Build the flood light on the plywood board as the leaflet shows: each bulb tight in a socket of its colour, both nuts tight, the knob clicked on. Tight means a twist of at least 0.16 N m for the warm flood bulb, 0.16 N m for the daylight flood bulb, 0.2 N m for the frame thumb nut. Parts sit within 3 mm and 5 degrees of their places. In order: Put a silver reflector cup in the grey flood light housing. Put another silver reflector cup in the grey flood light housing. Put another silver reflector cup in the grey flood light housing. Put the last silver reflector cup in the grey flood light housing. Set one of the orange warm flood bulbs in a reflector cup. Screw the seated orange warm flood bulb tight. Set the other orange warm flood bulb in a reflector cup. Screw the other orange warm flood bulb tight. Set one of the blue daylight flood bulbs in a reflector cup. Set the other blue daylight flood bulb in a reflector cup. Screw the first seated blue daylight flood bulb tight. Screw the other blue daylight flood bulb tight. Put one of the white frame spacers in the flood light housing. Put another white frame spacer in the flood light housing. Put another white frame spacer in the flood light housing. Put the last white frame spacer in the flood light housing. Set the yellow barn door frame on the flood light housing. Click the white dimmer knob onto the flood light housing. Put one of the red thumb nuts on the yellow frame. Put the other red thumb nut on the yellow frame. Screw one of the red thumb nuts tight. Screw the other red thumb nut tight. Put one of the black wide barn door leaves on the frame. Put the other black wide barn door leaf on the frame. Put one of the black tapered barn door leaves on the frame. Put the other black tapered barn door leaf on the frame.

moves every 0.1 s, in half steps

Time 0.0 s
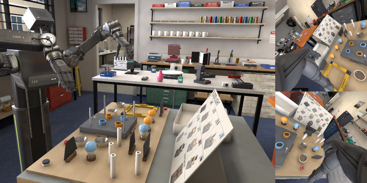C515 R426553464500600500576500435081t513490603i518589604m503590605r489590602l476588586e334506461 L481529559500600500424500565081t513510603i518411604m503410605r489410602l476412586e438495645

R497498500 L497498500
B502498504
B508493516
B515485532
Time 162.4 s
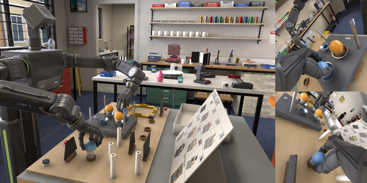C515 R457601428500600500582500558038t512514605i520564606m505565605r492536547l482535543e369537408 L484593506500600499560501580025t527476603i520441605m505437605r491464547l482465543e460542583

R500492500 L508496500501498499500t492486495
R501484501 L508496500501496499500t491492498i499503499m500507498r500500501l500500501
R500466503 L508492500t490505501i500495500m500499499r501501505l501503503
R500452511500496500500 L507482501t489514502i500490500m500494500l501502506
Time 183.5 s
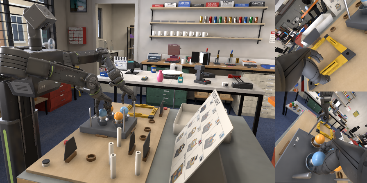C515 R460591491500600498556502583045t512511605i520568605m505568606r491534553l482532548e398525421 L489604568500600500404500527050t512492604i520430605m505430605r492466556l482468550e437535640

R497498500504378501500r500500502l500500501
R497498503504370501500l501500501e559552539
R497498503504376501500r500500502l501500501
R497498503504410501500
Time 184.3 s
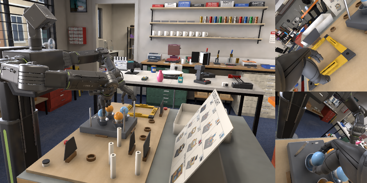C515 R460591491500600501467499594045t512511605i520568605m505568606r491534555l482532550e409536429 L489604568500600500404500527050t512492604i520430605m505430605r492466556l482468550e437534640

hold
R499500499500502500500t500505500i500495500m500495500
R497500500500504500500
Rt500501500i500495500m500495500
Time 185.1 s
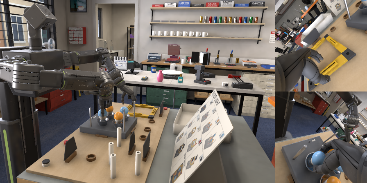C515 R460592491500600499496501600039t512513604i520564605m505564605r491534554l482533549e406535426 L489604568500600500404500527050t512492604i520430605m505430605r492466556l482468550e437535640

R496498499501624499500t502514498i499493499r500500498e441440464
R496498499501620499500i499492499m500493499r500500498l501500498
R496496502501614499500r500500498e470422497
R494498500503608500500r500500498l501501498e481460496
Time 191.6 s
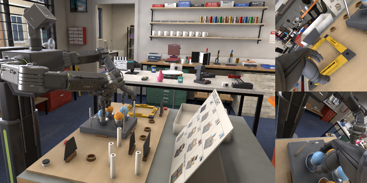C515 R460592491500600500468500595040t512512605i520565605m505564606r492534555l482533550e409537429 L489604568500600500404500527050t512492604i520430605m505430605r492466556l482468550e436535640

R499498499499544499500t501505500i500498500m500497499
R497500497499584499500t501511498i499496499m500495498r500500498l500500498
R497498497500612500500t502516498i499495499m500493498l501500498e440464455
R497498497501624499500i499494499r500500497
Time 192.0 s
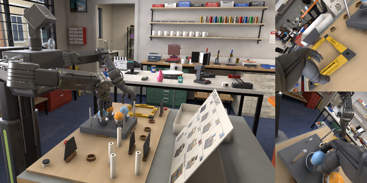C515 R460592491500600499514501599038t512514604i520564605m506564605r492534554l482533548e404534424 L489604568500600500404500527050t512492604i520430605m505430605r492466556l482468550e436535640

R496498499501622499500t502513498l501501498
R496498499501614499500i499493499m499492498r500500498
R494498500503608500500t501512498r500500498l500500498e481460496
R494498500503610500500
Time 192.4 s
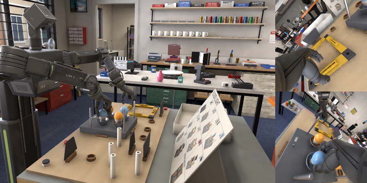C515 R460592491498600499571502570038t512515604i520564605m505564605r492534551l483533546e398523422 L489604568500600500404500527050t512492604i520430605m505430605r492466556l482468550e437535640

R496498502503616497500m500492498r500500498l500500498
R497498500501624496500
R497498500500628494500i499492499r500500498l500500498
R499496501498632496500e573484563
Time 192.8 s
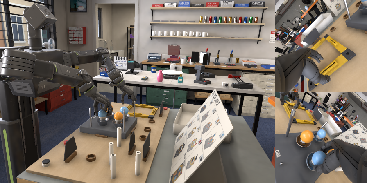C515 R460592491498600500600502508038t512515604i520565605m505565605r492534549l482533544e401525424 L489604568500600500404500527050t512492604i520430605m505430605r492466556l482468550e437535640

R499498501500632497500t502511498m500491498r499501498l500501499e584440597
R499498501499632499500e584402630
R497498500496630499500e575390654
R497496500494630500500e560394668
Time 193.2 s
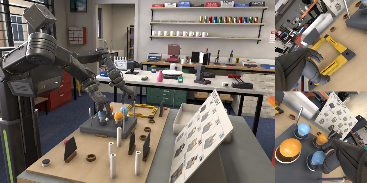C515 R460593491499600502584502446037t512515604i520564605m505565605r491535548l482534543e413513441 L489604568500600500404500527050t512492604i520430605m505430605r492466556l482468550e437535640

R496496499494632500500e544408672
R497496497496632499500e533436662
R497496500496616499500r500501499l500501499e523466625
R497496500499578499500
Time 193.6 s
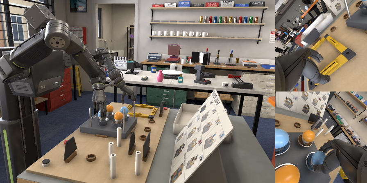C515 R460593491500600500519500402038t513514604i520564605m505564605r491535547l482535543e419500467 L489604569500600500404500527050t512492604i520430605m505430605r492466556l482468550e437535640

R497496500
hold
hold
R497496500
Rt501511498i499494499m500494498
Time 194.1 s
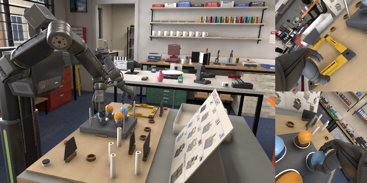C515 R460593491500600500509500400038t513514604i520564605m505564606r491536547l482535543e420500471 L489604568500600500404500527050t512492604i520430605m505430605r492466556l482468550e436535640

Rt500504500i499498500m500497500
R497496500499496499500t500499500i500501500m500501500
R497496500499464499500t500499500i500501500
R499498499500424500500t500498500i500501500m500502500
R497498497501392501500t500498500i500502500m500502500e475492430
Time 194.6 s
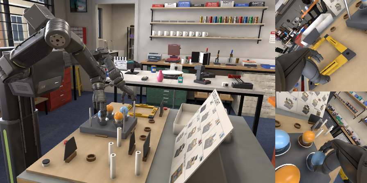C515 R460592491500600500534500406042t513512604i520566606m505566606r491536547l482535542e419499469 L489604569500600500404500527050t512492604i520430605m505430605r492466556l482468550e436535640

R496500499500376500500t500497500i500503500m500502500e469508398
R496498499500372500500i500502500e462518382
R496500502501370499500t500499500r500500503l500499503e454544362
R496500502503368500500r500499503e442578342
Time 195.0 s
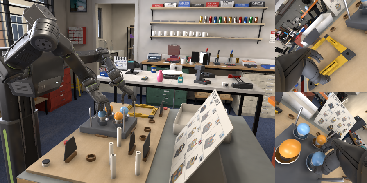C515 R460592491499600500588501453046t513510604i520568606m505568606r491536548l482535544e413501452 L489604568500600500404500527050t512492604i520430605m505430605r492466556l482468550e437535640

R496500499501370499500m500500499r500498506l501498505e432598341
R497498494501370499500t500501500r500500503l500500503e426590365
R497498494501370499500r500500503e428572398
R497498494501376499500r500500502l500500501e442554430
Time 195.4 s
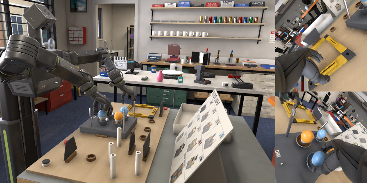C515 R459592491498600499597502525046t513510604i520568606m505568605r492535553l482534547e403514429 L489604568500600500404500527050t512492604i520430605m505430605r492466556l482468550e436535640

R497498497503386497500r500499503l500500501
R501498499506396497500r500500501e479534472
R503496500506398497500r500500501l500500501e492568473
R503498500504398498500
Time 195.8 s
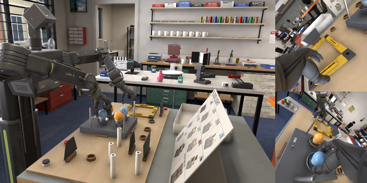C515 R460592491499600498570502572046t513510604i520568606m505568605r492534555l482534548e398521423 L489604568500600500404500527050t512492604i520430605m505430605r492466556l482468550e437535640

R500498497503390500500
R499498499504382501500
R497498503504374501500
R497498503504370501500e565538550
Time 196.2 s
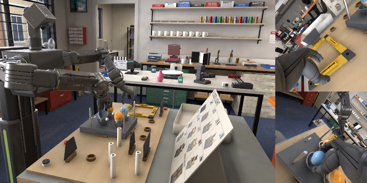C515 R460592490500600499503501600045t513511605i520568606m505568605r492534555l482534549e402534423 L489604568500600500404500527050t512492604i520430605m505430605r492466556l482468550e437534640

R496498504503398500500
R497498503503438500500
Rl501499501
hold
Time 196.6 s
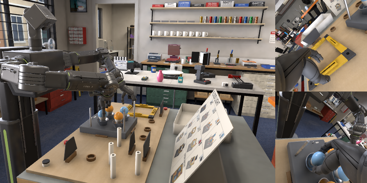C515 R460592491500600500467500594046t513510605i520568606m505568605r492534555l482533549e409537429 L489604568500600500404500527050t512492604i520430605m505430605r492466556l482468550e436535640

hold
hold
R499498499500502500500t500504500i500496500m500496500
Rt500505500i500495500m500495500
R497498500500504500500i500495500
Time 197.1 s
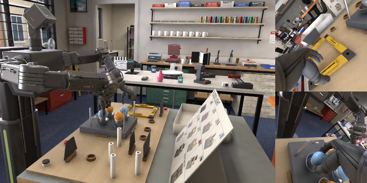C515 R460592491500600500467500595041t513512605i520566606m505566605r492534555l482533550e410537429 L489604568500600500404500527050t512492604i520430605m505430605r492466556l482468550e436535640

R497500500499512499500t500499500i500494500m501500500
R497500500499546499500t500508499i499496499m500497499
R499500499499586499500t501518497i499492498m500492498r500500498l500500498e452478461
R497498497500616500500t502526494i498489498m499489497
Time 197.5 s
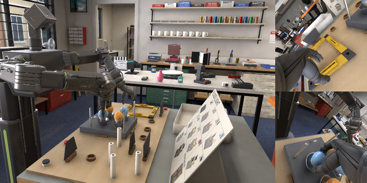C515 R460593491500600499489501599039t512513604i520563605m505564605r492534555l482533550e406536426 L489604568500600500404500527050t512492604i520430605m505430605r492466556l482468550e436535640

R497498497501628499500t503525494i498489498r500500497l501500498e442436465
R496498499501624499500t503524494i498487497m500488497l501500498
R497498500503616497500i498486497r500500498e475418501
R494498500503610500500r500500498l500500498e484460499
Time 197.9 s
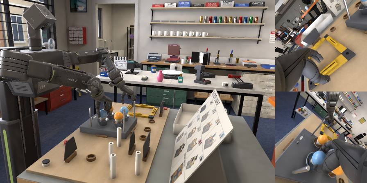C515 R460593491499600498556502583037t513515604i520564605m505564605r492534552l483533547e398524422 L489604568500600500404500527050t512492604i520430605m505430605r492466556l482468550e436535640

R494498500503612500500r500500498l500500498e496500496
R497498500501618499500
R497496500500626494500t505523494r500500498l500500498
R497496500500632494500e558504543
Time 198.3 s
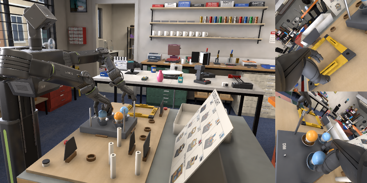C515 R460593491498600500595502531037t512515604i520564605m505564605r492534550l482533545e399525423 L489604568500600500404500527050t512492604i520430605m505430605r492466556l482468550e437534640

R499496501498636496500e578470572
R499496501499636499500m499487496r500501498l500501499e587428609
R499496501496636499500e586400640
R497496500496636499500e572392660
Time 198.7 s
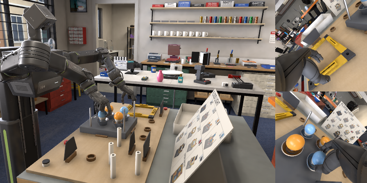C515 R460593491499600502590502456037t510515604i520564605m505564605r492534548l482534543e412516437 L489604568500600500404500527050t512492604i520430605m505430605r492466556l482468550e437535640

R497496497494636500500e557400671
R496496496494632500500t509523494r500501499l500501500e540418666
R496494496494614500500e527448635
R497494500496590499500t514523494i497486497e518474598
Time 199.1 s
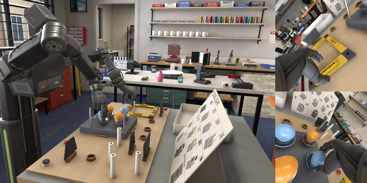C515 R459593491499600501537501407034t505517603i521563605m504562604r492535547l482535543e419502463 L489604568500600500404500527050t512492604i520430605m505430605r492466556l482468550e437535640

R501494501499562499500t516523494m500490497r499501500e511488565
R503494503499538499500t518522495i497485497
R506494503500520500500t519522494m500493498
hold
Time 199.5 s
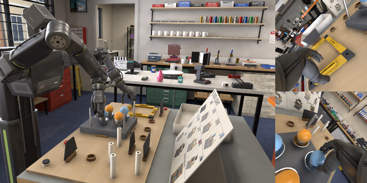C515 R458593490500600500511500401030t503519603i520563605m504560604r491536547l482535543e420500470 L489604568500600500404500527050t512492604i520430605m505430605r492466556l482468550e437535640

hold
hold
Rt513514498i498490498m500495499
R509494503500500500500t504503500i499498500m500499500
R509490503t500499500i500501500m500501500
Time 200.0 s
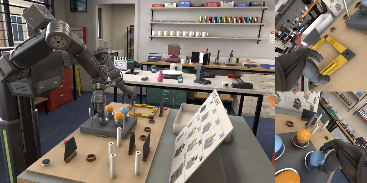C515 R459593490500600500510500401031t502518603i520563605m504560604r491536547l482535543e420500470 L489604568500600500404500527050t512492604i520430605m505430605r492466556l482468550e437535640

R506480503t501498500i500502500m500501500
R504450501t502499500i500502500m500501500e480468506
R503424494499500501500t502499500i500502500m500500499e465446511
R514420464499486501500t504493501i500506500m501505500r500500501l500500501e457444490
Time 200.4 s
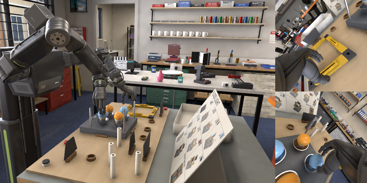C515 R460587491500600500510500401036t502516603i520566606m504563605r491536547l482535543e417496471 L489604568500600500404500527050t512492604i520430605m505430605r492466556l482468550e437535640

R529438428500468500500t506492501i500505500m501507500r500500503l500499503e459468448
R546466395500452500500t507494501i500503500r500499503e463492414
R554490378500444500500t506498501r500498505l501498505
R558502371500442500500t504499501r500498504e469528389
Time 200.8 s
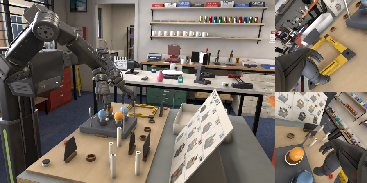C515 R467579477500600501532501405049t509508604i520571606m505569605r491535551l482534546e411492460 L489604568500600500404500527050t512492604i520430605m505430605r492466556l482468550e437535640

R558508373499440499500m500501501r500500503e467552374
R558508373499440499500t502500500r500500502e461576363
R558510371499438499500r500500502l500500501e456594366
R558510368499440499500e452604379
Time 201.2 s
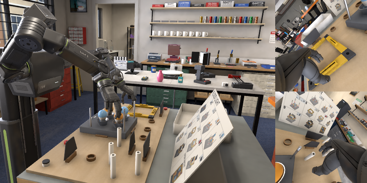C515 R478580457499600501562501422050t512508605i520571606m505570606r491534554l482533549e405502439 L489604568500600500404500527050t512492604i520430605m505430605r492466556l482468550e436535640

R557510365500440497500e454608397
R557510365498440496500e459602418
R557510365498440496500e471588443
R556510366498440496500
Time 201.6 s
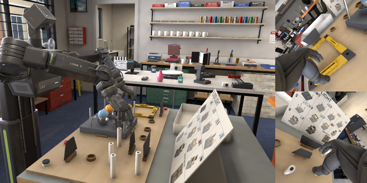C515 R488582435499600501585501448050t512508605i520571606m505570606r491534555l482533550e398518424 L489604568500600500404500527050t512492604i520430605m505430605r492466556l482468550e436535640

R558510368500440497500
R559508369500440497500
R558510373498442496500
R542520405498456496500
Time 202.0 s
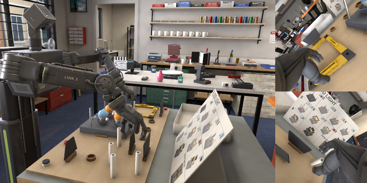C515 R499583414498600501598502480050t512508605i520571606m505570606r491534555l482533550e402530424 L489604568500600500404500527050t512492604i520430605m505430605r492466556l482468550e436535640

R523530443498472496500
R509528476
R501518493
hold
